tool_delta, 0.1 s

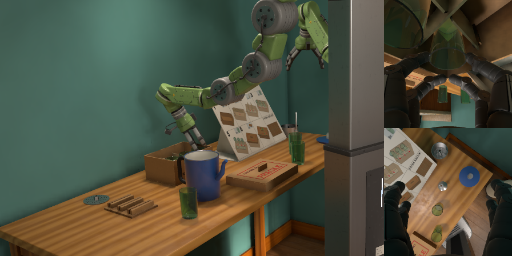R 481 265 2189, 2 91 42, 100 1 -6, 126, tips 18 -74 147, 18 74 147, -18 74 147, -18 -74 147. L -1 536 1941, 47 88 4, -8 0 100, 50, tips 19 32 146, 18 -34 147, -18 -9 141, -18 10 141. Base. Camera 640, -2 23 97, 100 7 0

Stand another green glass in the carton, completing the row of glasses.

R500500500t500500500i500500500m500500500r500500500 L500500502500500500485t500481495i498526493m500500500r500500500 B500500500
